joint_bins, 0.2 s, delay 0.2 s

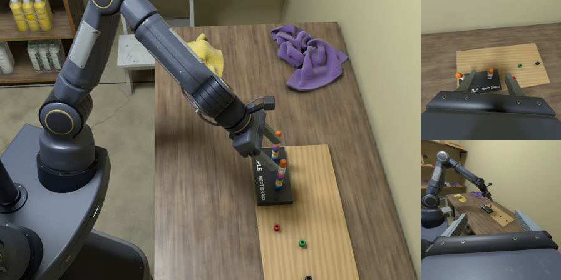R joints -75 -47 -60 88 11 78 100, 359 -314 394, 33 93 -14, 92 -29 27, 110. L joints 15 20 26 100 114 -39 55, 582 255 174, 63 13 -76, 19 -98 -1, 66. Torso joints 469. Base. Camera 691 -465 1176, -21 56 -80, 94 35 0

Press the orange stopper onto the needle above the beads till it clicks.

128 128 128 128 128 128 128 255 128 116 132 132 140 123 121 255 128 128 128 128
